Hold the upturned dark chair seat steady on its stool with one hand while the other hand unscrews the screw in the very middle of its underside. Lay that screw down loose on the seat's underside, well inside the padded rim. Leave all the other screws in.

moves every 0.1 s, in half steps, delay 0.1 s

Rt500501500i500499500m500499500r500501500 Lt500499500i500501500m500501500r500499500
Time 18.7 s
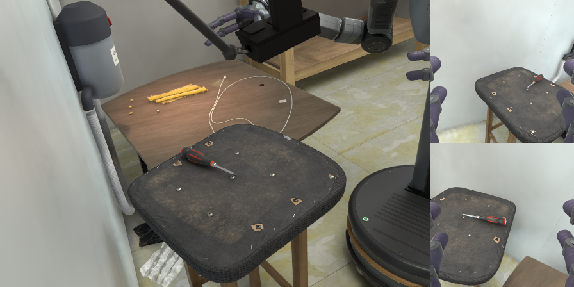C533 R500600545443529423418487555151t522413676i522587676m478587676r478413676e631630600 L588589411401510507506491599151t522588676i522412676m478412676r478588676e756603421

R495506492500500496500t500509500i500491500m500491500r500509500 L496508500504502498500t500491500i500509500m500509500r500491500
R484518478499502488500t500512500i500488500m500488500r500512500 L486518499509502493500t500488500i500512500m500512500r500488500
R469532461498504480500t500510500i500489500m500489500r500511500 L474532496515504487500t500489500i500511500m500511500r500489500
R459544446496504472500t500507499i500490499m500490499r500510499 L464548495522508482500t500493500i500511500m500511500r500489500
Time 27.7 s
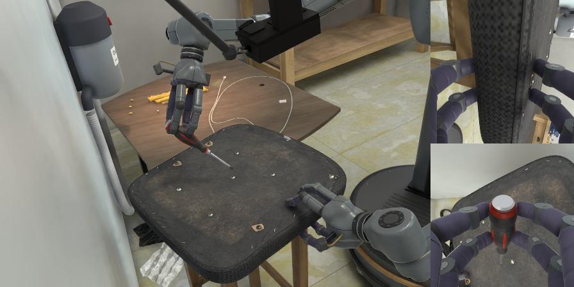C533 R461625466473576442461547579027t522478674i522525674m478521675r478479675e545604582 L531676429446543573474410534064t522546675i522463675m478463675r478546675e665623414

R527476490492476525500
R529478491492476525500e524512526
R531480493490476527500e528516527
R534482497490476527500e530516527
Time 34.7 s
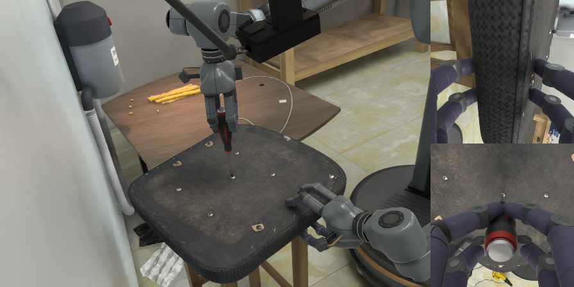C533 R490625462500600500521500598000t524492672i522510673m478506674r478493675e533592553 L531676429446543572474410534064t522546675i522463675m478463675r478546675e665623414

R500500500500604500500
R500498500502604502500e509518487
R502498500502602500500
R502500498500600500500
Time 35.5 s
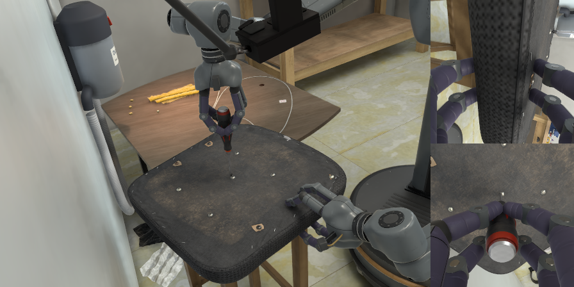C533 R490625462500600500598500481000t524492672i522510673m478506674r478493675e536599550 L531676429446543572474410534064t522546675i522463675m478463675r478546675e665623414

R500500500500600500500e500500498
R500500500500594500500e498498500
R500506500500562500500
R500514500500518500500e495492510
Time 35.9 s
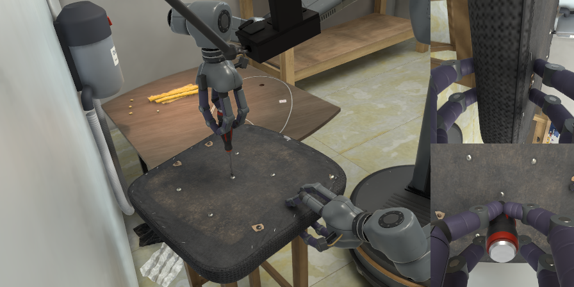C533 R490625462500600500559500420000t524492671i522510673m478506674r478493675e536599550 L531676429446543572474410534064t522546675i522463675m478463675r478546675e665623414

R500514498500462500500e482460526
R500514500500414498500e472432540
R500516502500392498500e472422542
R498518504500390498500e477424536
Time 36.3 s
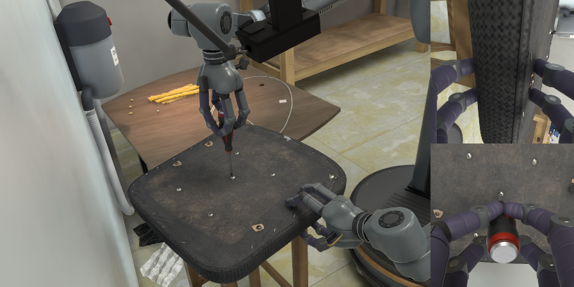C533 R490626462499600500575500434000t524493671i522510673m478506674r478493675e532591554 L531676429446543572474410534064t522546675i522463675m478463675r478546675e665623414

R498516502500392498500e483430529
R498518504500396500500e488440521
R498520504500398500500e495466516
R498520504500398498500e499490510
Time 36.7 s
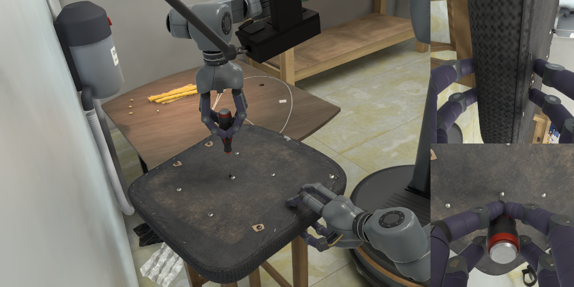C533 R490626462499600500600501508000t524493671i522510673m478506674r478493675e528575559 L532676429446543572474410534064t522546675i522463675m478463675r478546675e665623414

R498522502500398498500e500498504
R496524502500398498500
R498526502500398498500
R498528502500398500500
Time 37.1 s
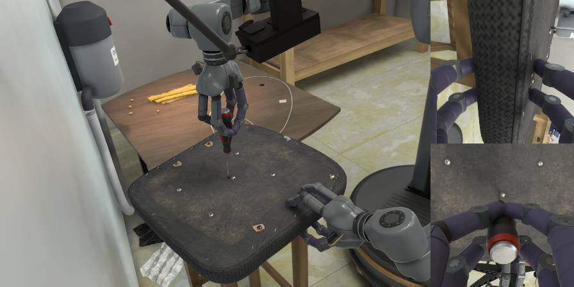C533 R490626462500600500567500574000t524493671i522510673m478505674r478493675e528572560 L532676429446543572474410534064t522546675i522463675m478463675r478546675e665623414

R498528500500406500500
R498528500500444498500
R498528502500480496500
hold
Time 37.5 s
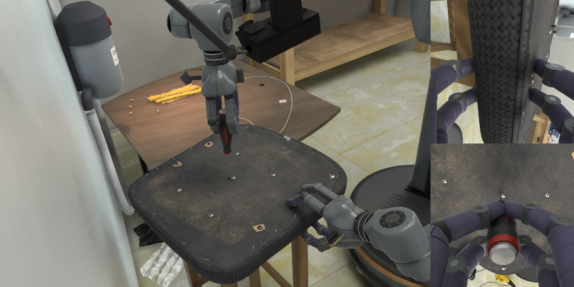C533 R490626462499600500513500599000t524494670i522510673m478505674r478493675e528572561 L532676429446543572474410534064t522546675i522463675m478463675r478546675e665623414

hold
R498516502
R498506502502492498500
R498506502500458498500
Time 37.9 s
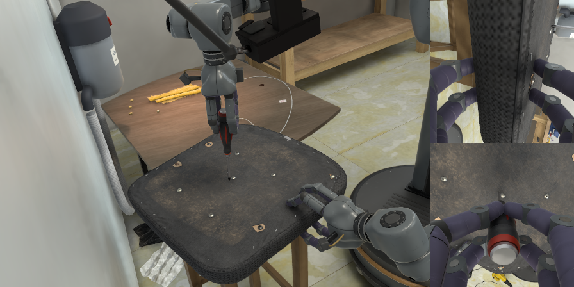C533 R490626462500600500510500599000t524494670i522510673m478505674r478493675e528572561 L532676429446543572474410534064t522546675i522463675m478463675r478546675e665623414

R500506500500422500500
R500506500500404500500
R500506500500400498500
R498506502500400498500
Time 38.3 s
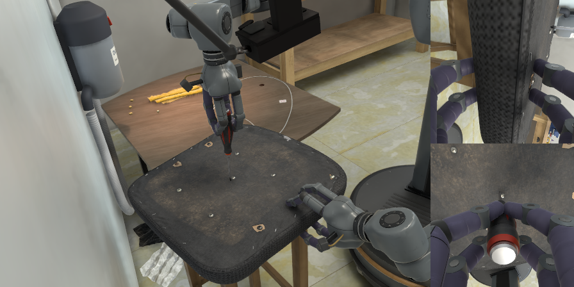C533 R490626462500600500455500589000t524494670i522510673m478505674r478493675e528571561 L532676429446543572474410534064t522546675i522463675m478463675r478546675e665623414

R500506502500400500500
R500506502500402500500
R500506500500402498500
R500506500500400498500
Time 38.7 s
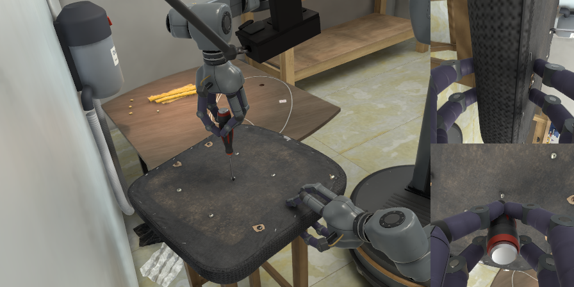C533 R490626462499600500407500536000t524494670i522510673m478505674r478493675e528571561 L532676429446543572474410534064t522546675i522463675m478463675r478546675e665623414

R500506500500400500500
R498506500500400500500
R498506500502400500500
R500506500502402500500
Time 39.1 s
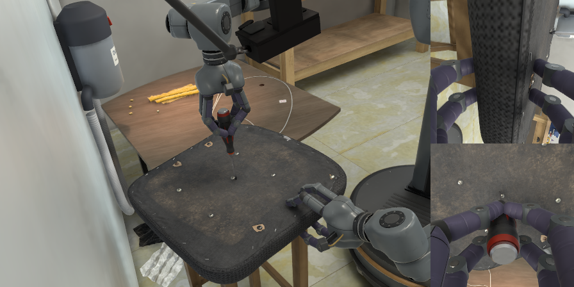C533 R490626462500600500407500464000t524494670i522510673m478505674r478493675e527570561 L532676429446543572474410534064t522546675i522463675m478463675r478546675e665623414

R500506502500408498500
R500506502500442498500
R500506502500478500500
hold
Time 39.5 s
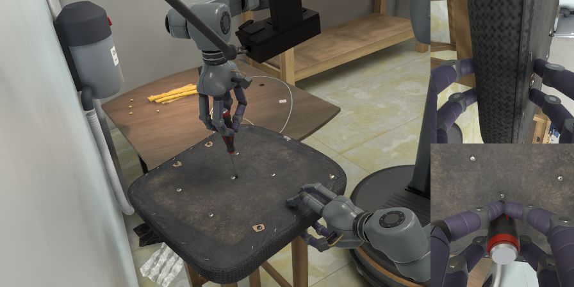C533 R490626462500600499437500422000t524494670i522510673m478505674r478493675e527570561 L532676429446543572474410534064t522546675i522463675m478463675r478546675e665623414

hold
R500498500
R500492500
R498488500
R500488500500506500500
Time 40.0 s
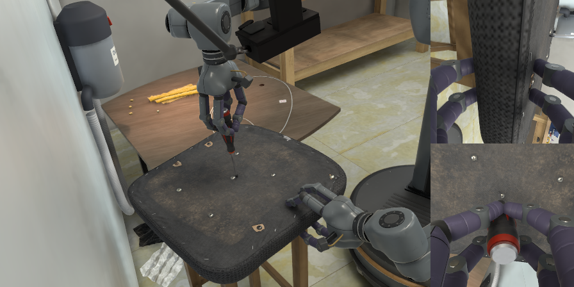C533 R490626462500600500438500421000t524494670i522510673m478505674r478493675e527570561 L532676429446543572474410534064t522546675i522463675m478463675r478546675e665623414

R500492500500542500500
R498496498500580500500
R498498498500596500500
R500500500500598500500
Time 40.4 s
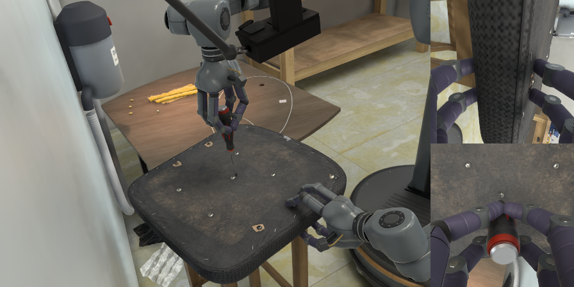C533 R490624462500600500417500444000t524494670i522510673m478505674r478493675e527569561 L532676429446543572474410534064t522546675i522463675m478463675r478546675e665623414

R500500500500600500500e498496496
R498500498500600500500
R498498498500600500500
R498500500500600500500
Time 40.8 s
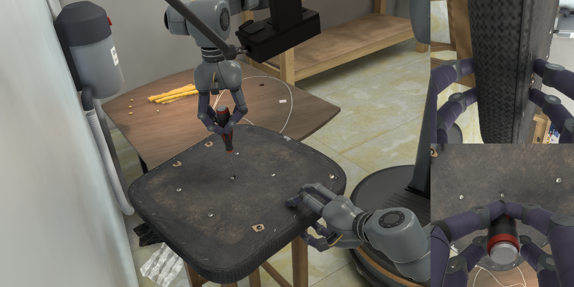C533 R489624462500600500401500516000t524494670i522510673m478505674r478493675e527569560 L532676429446543572474410534064t522546675i522463675m478463675r478546675e665623414

R498500500500598500500
R500500498500598500500
R500498498500600500500
R500498498500600500500
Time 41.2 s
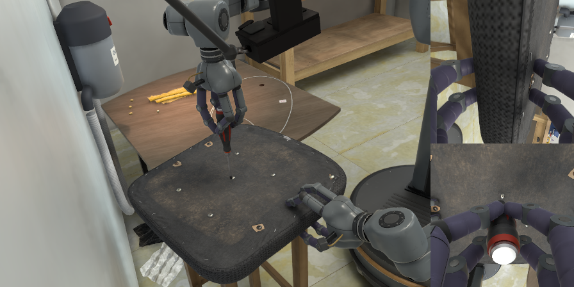C533 R489624462500600500440500580000t524494670i522510673m478505674r478493675e527570560 L532676429446543572474410534064t522546675i522463675m478463675r478546675e665623414

R498500498500600500500
R498500498500600500500
R500500498500598500500
R500498498500598500500
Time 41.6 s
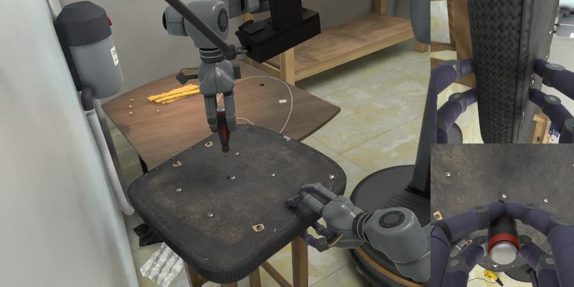C533 R489624461500600500512500599000t524494670i522510673m478505674r478493675e527571559 L532676429446543572474410534064t522546675i522463675m478463675r478546675e665623414

R500498500500600500500
R498500500500600500500
R498500498502600500500
R500498498502600500500
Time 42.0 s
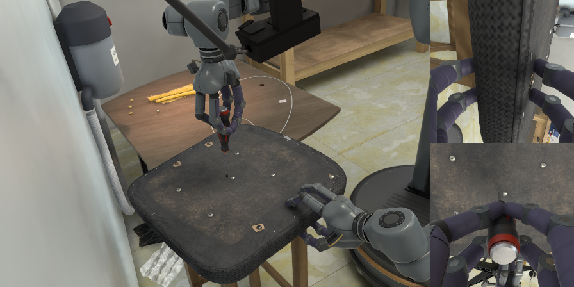C533 R489624461500600500577500564000t524494670i522510673m478505674r478493675e528573559 L532676429446543572474410534064t522546675i522463675m478463675r478546675e665623414

R500500498500600500500
R498500498500598500500
R498500498500598500500
R498498498500600500500e500498500
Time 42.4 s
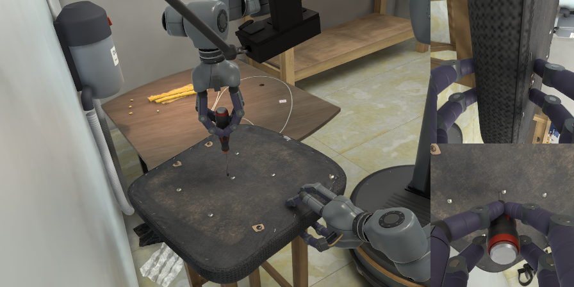C533 R488624461500600500600500494000t524494670i522510673m478505674r478493675e528574558 L532676429446543572474410534064t522546675i522463675m478463675r478546675e665623414

R500498498500600500500
R500498498500600500500
R500500498500600500500
R498500500500600500500
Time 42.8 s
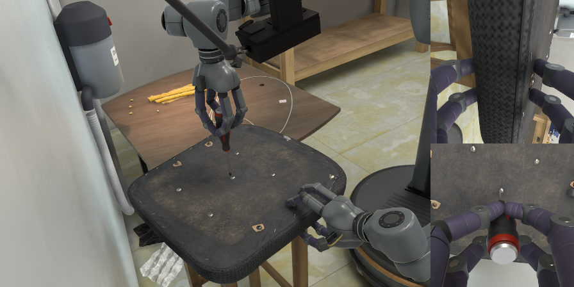C533 R488624460500600500568500427000t524494670i522510673m478505674r478493675e528574557 L532676429446543572474410534064t522546675i522463675m478463675r478546675e665623414

R498500500500580500500
R500498500500540500500
R500498500
hold
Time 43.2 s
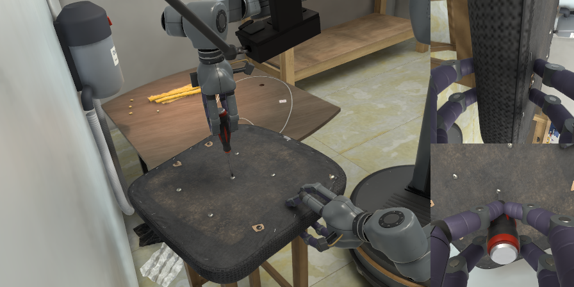C533 R488624460500600500519500402000t524494670i522510673m478505674r478493675e528575557 L532676429446543572474410534064t522546675i522463675m478463675r478546675e665623414

hold
R500500502
hold
R502502502
R502506502
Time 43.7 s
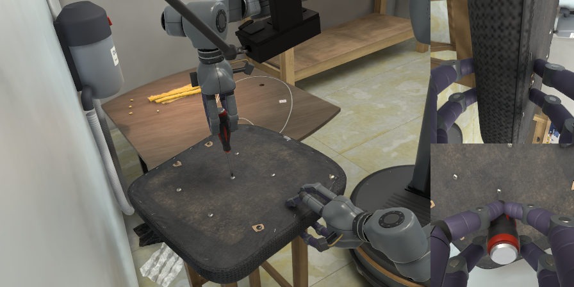C533 R488624460500600500519500402000t524494670i522510673m478505674r478493675e528575557 L532676429446543572474410534064t522546675i522463675m478463675r478546675e665623414

R500506500
R500506500
R500506500
R500506500
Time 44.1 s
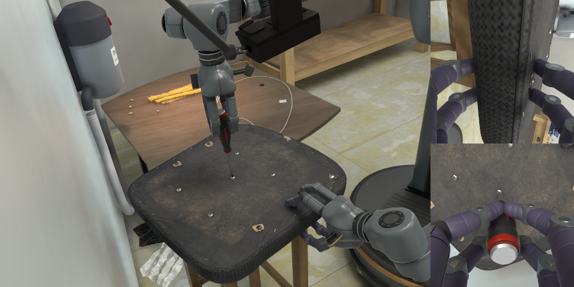C533 R488626460500600500519500402000t524494670i522510673m478505674r478493675e528575557 L532676429446543572474410534064t522546675i522463675m478463675r478546675e665623414

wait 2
R500502500t498517491i500467479m500464475r500538474
R500500500t499506498i500481491m500481489r500521488
Rt499494504i500500501m500503500r500499499
Rt499490505i500507503m500511502r500491501
Rt498489505i500508503m500511502r500490502
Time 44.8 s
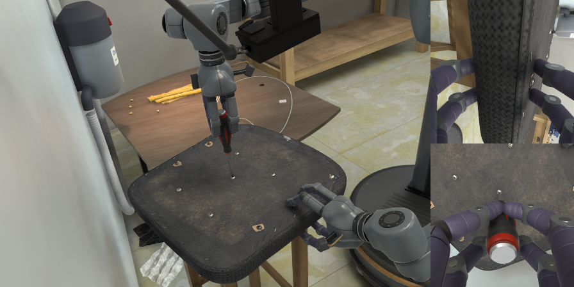C533 R488625460500600500519500402000t524492672i522510673m478506674r478491675e528575557 L532676429446543572474410534064t522546675i522463675m478463675r478546675e665623414

R498502500t498491503i500508502m500510501r500491501
Rt499497501i500504501m500504501
Rt500501500i500501500m500501500r500499500
R502498500t500502499i500499500r500501500
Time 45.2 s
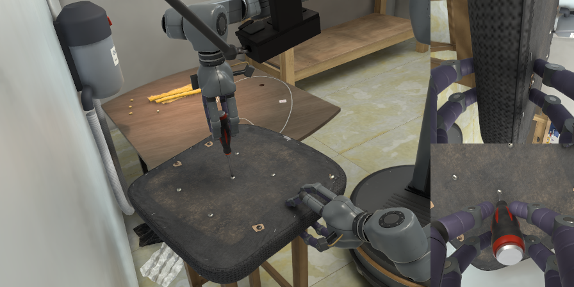C533 R488626460500600500519500402019t522481677i522519676m478518676r478481676e528576557 L532676429446543572474410534064t522546675i522463675m478463675r478546675e665623414

R507494507r500502500
R513488515
R511490513i500499500
Rt500503500i500496500m500497500r500503500
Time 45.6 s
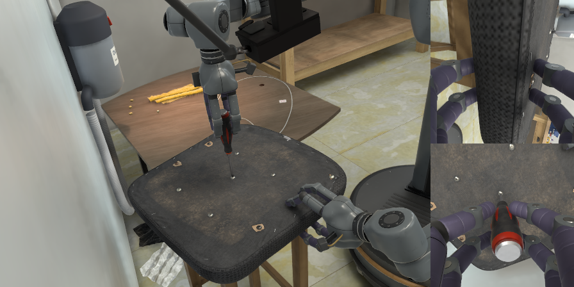C533 R490624462500600500519500402016t522483676i522518676m478518676r478483676e528575560 L532676429446543572474410534064t522546675i522463675m478463675r478546675e665623414

R500504500t500505500i500494500m500495500r500505500
R500506498i500494500m500495500r500505500
R500506500t500505500i500494500m500495500r500505500
R500504500t500505500i500499500m500495500r500501500
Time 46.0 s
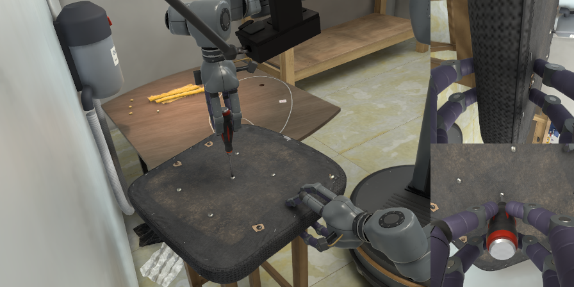C533 R490625463500600500519500402007t522487676i522513676m478514676r478486676e528575560 L532676429446543572474410534064t522546675i522463675m478463675r478546675e665623414

R500506500t500505500m500494500
R500508500t500505499i500500499m500493499
R500508500t500511495i500482492m500484492r500516493
R500508500t499522488i500466482m500468481r500533482
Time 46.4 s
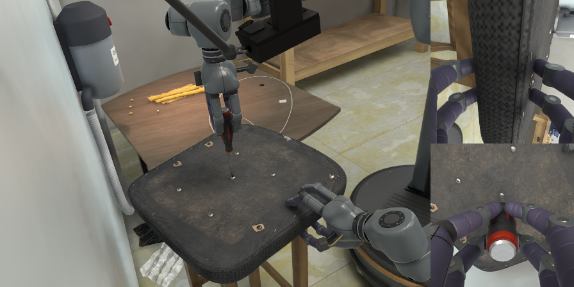C533 R490625463500600500519500402003t523491677i522512676m478511677r478487676e528575560 L532676429446543572474410534064t522546675i522463675m478463675r478546675e665623414

R500508500t499532480i500454469m500456468r500546469
R500508500m500458470
Rt499529481i500457470r500542471
hold
hold
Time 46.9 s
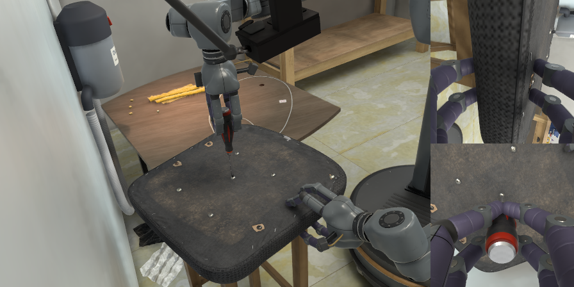C533 R490626463500600500519500402000t524494674i522508675m478507674r478491674e528576560 L532676429446543572474410534064t522546675i522463675m478463675r478546675e665623414

R498512500
R498516500500494500500
R500518502502458500500e498486504
R500520502502420500500e497480508
R498522502502404500500
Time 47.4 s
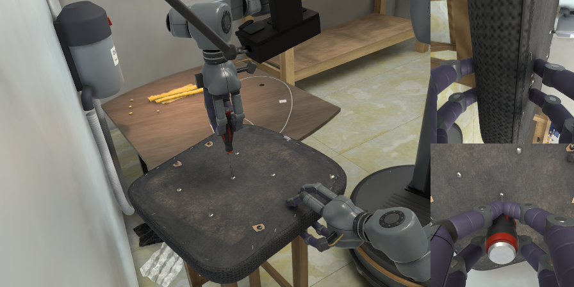C533 R490626462500600500548500412000t524495674i522508674m478505674r478491674e528573561 L532676429446543572474410534064t522546675i522463675m478463675r478546675e665623414

R498522502502398500500
R498524502502396500500
R498526502502396498500m500464474r500545471
R498526502502396498500
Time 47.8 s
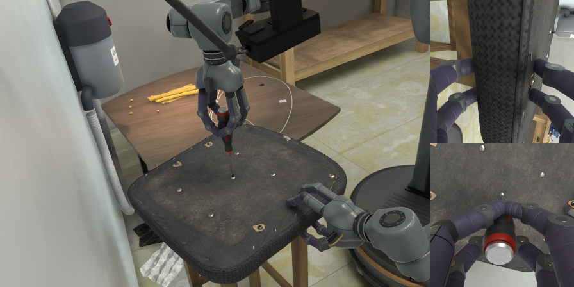C533 R490626462500600500591500459000t524497673i522510674m478501672r478488675e528572561 L532676429446543572474410534064t522546675i522463675m478463675r478546675e665623414

R500528502502396500500
R500530502502396500500
R498530504502394500500
R498532504502394498500t497523485r500547470
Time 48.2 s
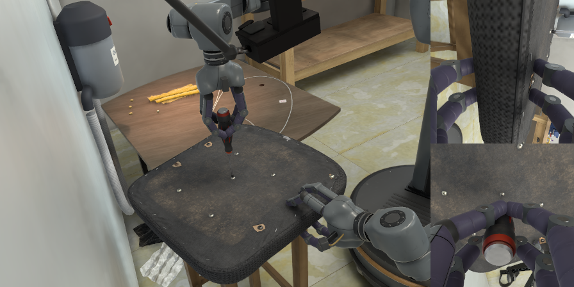C533 R490626462499600499595501532000t525498672i522511674m478499672r478487675e528572561 L532676429446543572474410534064t522546675i522463675m478463675r478546675e665623414

R498532504504394498500
R498534504504396500500
R498534504502426500500
hold
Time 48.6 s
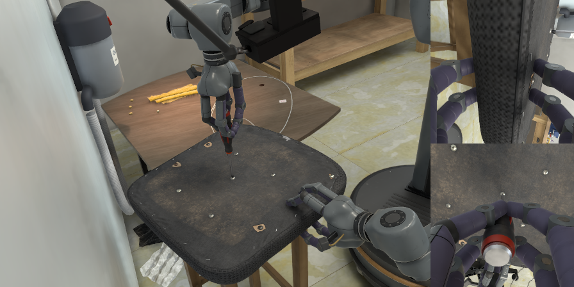C533 R490626462500600499548501588000t525499672i522511674m478498671r478486676e528571561 L532676429445543572474410534064t522546675i522463675m478463675r478546675e665623414

R496534504504488500500
hold
R496534504504490500500
R496534504502460500500
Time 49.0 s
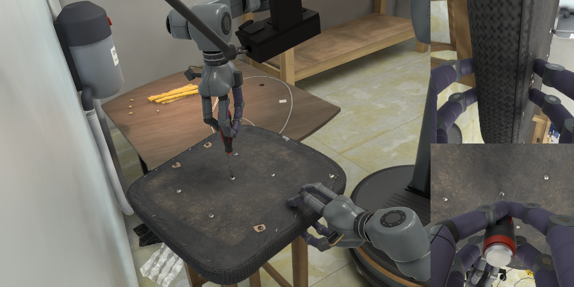C533 R490627462501600499545501589000t525501670i522511675m478498671r478486676e528571561 L532676429445543572474410534064t522546675i522463675m478463675r478545675e665623414

R496536504502422502500
R496538504502400502500
R496538504502392502500
R496540504502412500500
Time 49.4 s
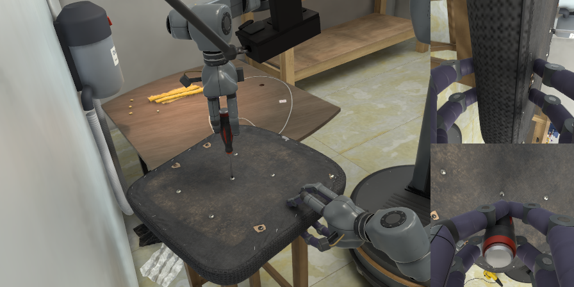C533 R490627462500600499491501600000t525501670i522512675m478499671r478487675e528571561 L532676429445542572474409534063t522546675i522463675m478463675r478545675e665623414

R496540504502456500500
R496540502502486500500
hold
hold
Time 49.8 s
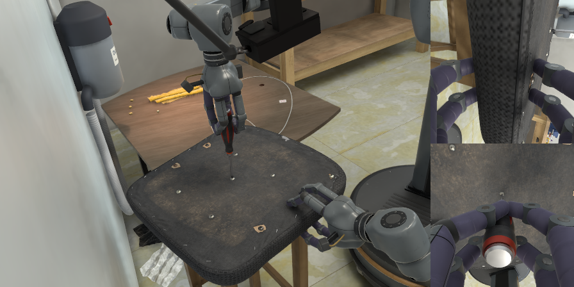C533 R490627462500600500462500593000t525501670i522512675m478499671r478487675e528571561 L532676429445542572474409534063t522545675i522463675m478463675r478545675e665623414

R496530504
R498520502
R500510500
R500502500t497520487i500454470m500469477r500546470
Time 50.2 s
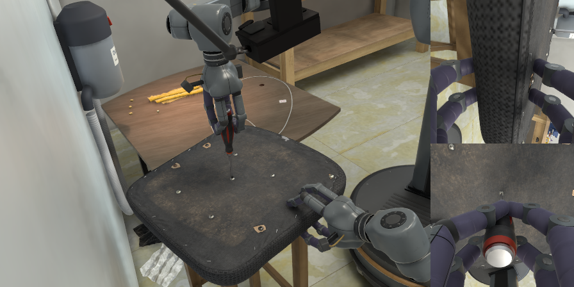C533 R490627462500600500462500593000t525500670i522512675m478499671r478487676e527571561 L532676429446542572474409533063t522545675i522463675m478463675r478545675e665623414

R500500500t497512493i500464480m500479486r500536480
R500498498t497496501i500486494m500500498r500515493
Rt497485505i500503500m500516504r500498499
Rt497483505i500506501m500518504r500496500
